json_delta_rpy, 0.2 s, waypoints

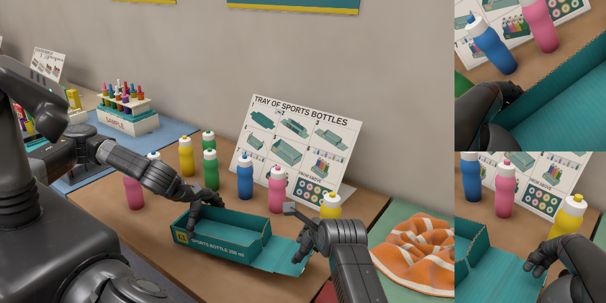R 470 -248 98, -5 43 -90, 98 20 4, 47, tips 15 16 124, 23 78 126, 6 78 126, -10 40 66, -22 39 60. L 453 28 62, 2 -17 -98, -100 -6 -1, 96, tips 15 23 117, 21 -116 118, 4 -114 121, -12 -113 118, -28 -108 100. Base. Camera -103 -510 699, 68 56 -48, 61 -79 -4

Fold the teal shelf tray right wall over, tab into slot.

{"right": {"position": {"x": -0.9, "y": -42.0, "z": 0.6}, "rotation": {"roll": 7.3, "pitch": -2.4, "yaw": 4.5}, "thumb": {"thumb_x": 0.2, "thumb_y": 0.5, "thumb_z": 0.0}, "middle": {"middle_x": 0.0, "middle_y": 0.2, "middle_z": 0.0}, "ring": {"ring_x": -0.1, "ring_y": -0.4, "ring_z": -0.2}, "little": {"little_x": 0.2, "little_y": 0.0, "little_z": 0.1}}, "left": {"position": {"x": -0.6, "y": 2.2, "z": 3.1}, "rotation": {"roll": -3.0, "pitch": -0.1, "yaw": 0.0}, "thumb": {"thumb_x": -1.9, "thumb_y": -9.6, "thumb_z": 3.0}, "index": {"index_x": -0.9, "index_y": 9.1, "index_z": 3.0}, "middle": {"middle_x": 0.2, "middle_y": 6.6, "middle_z": 1.2}, "ring": {"ring_x": 0.6, "ring_y": 4.7, "ring_z": 1.7}, "little": {"little_x": 0.0, "little_y": 0.1, "little_z": 0.1}}, "base": {"forward": -0.1, "left": -0.1, "turn_left": 0.0}}
